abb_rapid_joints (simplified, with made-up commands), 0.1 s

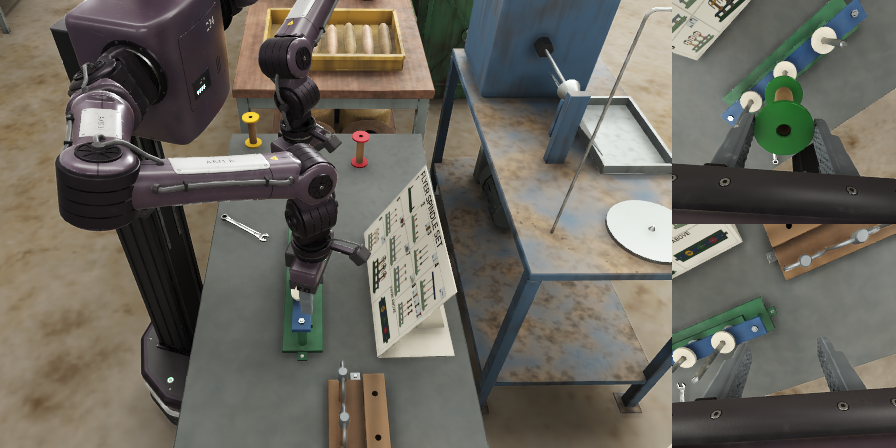R joints 114 59 -124 108 -74 8 -43, 451 -303 311, 0 1 -100, -1 -100 -1, 62. L joints 113 2 -105 108 -70 18 -12, 346 -60 354, -1 1 -100, -47 -88 -1, 54. Torso joints 871. Base. Camera 642 -888 1124, -18 68 -72, 96 27 2
T_ROB_R: MoveAbsJ [114.3,59.1,-123.8,108.4,-73.8,7.6,-42.6], v10, fine, tool0;
T_ROB_R: g_MoveTo 62.2;
T_ROB_L: MoveAbsJ [112.9,2.1,-104.7,108.2,-70.2,17.8,-12.2], v10, fine, tool0;
T_ROB_L: g_MoveTo 54.1;
Set_torso [871.3];
Set_base [0.0,0.0,0.0];

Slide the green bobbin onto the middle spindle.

T_ROB_R: MoveAbsJ [114.3,59.0,-123.7,108.5,-73.9,7.6,-42.4], v10, fine, tool0;
T_ROB_L: MoveAbsJ [111.7,1.8,-105.7,108.1,-69.4,16.3,-12.1], v80, fine, tool0;
T_ROB_L: g_MoveTo 50.1;
